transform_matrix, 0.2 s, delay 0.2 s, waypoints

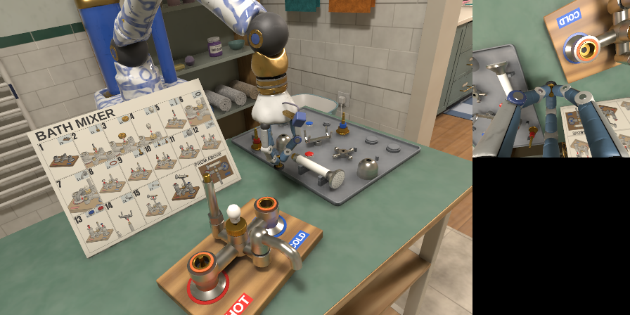R 630 94 143, 4 -2 -100, -64 -76 -1, 3, tips 0 -10 147, 8 5 147, -8 4 146. Base. Camera 1071 -266 498, -74 43 -52, 56 81 -13
matrix: 0.763 -0.645 0.041 0.630 -0.645 -0.764 -0.018 0.094 0.043 -0.013 -0.999 0.143; gripper: 0.003; thumb: 0.000 -0.010 0.147; index: 0.008 0.005 0.147; middle: -0.008 0.004 0.146
base: 0.000 0.000 0.000

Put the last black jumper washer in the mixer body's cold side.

matrix: 0.691 -0.721 0.046 0.660 -0.721 -0.693 -0.017 0.046 0.044 -0.021 -0.999 0.147; gripper: 0.000; thumb: 0.000 -0.002 0.142; index: -0.002 -0.003 0.140; middle: 0.001 -0.001 0.141
